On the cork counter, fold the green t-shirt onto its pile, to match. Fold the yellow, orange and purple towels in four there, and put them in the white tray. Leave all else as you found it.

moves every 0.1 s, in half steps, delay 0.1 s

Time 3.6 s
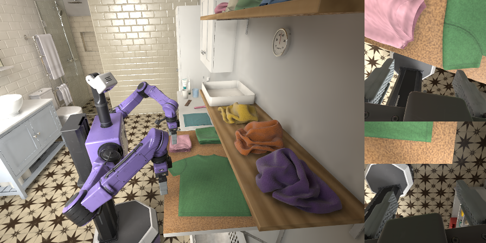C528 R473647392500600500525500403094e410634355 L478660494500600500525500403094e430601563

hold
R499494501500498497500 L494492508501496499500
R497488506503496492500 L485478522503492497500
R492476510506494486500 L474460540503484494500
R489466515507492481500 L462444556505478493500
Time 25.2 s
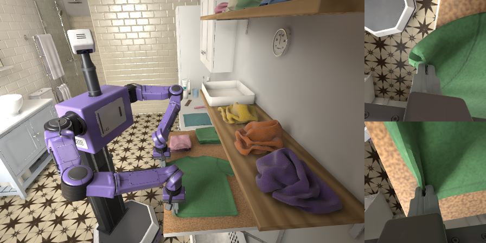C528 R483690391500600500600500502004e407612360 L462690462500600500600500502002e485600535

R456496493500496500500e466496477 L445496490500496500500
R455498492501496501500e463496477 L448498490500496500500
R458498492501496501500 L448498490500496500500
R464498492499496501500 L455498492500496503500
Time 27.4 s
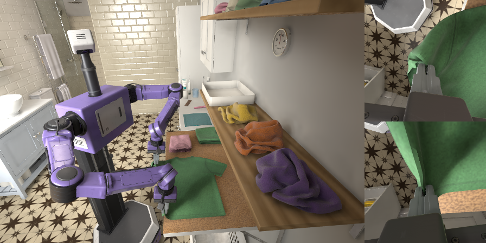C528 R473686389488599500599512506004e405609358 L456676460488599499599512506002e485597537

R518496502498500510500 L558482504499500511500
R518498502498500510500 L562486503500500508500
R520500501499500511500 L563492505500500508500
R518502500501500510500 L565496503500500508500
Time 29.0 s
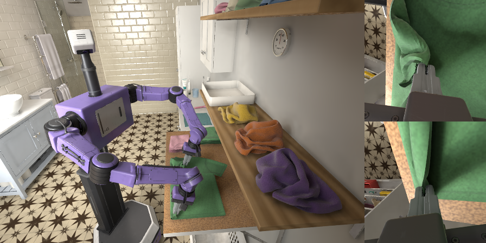C528 R485690390463593498593537507004e426613380 L498684463463593497593537506002e485603535

R506512500498500510500 L517544501500500508500
R503512500498500510500 L513542502500500508500
R501508501 L504530502500500506500
hold
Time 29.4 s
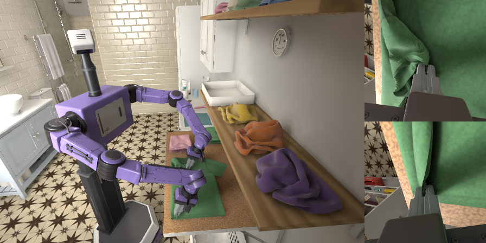C528 R486692390458591497591542506004e429614386 L500691463458591497591542506002e484607531

hold
hold
hold
hold
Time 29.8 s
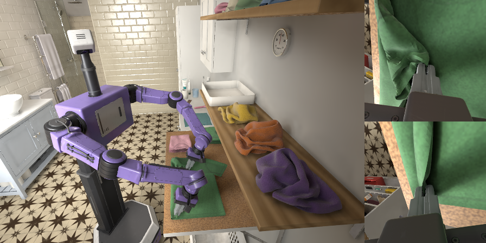C528 R486692390458591497591542506004e430615387 L500691463458591497590542506002e484608531

hold
R500500500500500500514 L501498499500500500516
R500502500501500501500
R501502499500500500500 L501500499
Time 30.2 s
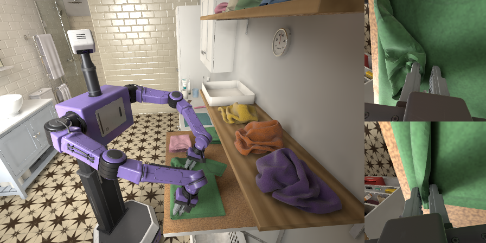C528 R486692390458591497591542506018e430615387 L500691463458591497590542506018e484608531

R506502500500500497500 L503502500500500497500
R513502502500500492500 L513504502500500492500
R518504502502500485500 L522504504501500486500
R523502501502500482500e487500477 L531502504501500483500
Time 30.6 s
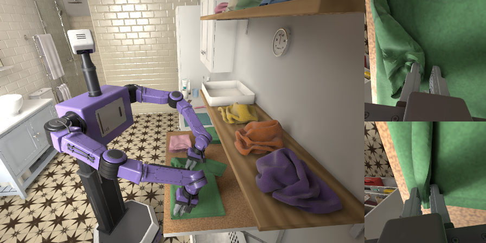C528 R488693390462592498592538506018e430615387 L502692463462592497592539506018e484608531

R524502500501500480500 L531502504501500483500
R524500500501500480500 L531500504501500483500
R524500500501500480500 L531500504501500483500
R524500503501500480500 L532500506501500483500
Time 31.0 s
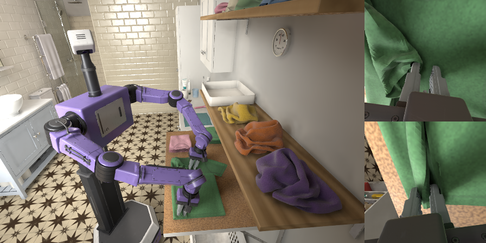C528 R492693390472596498596528506018e428615384 L507692464470595498595530506018e484607531

R524500503501500480500 L531500504501500483500
R524500503501500480500 L531500504501500483500
R524500500502500482500 L531500504501500483500
R523500501502500482500 L532500506501500483500
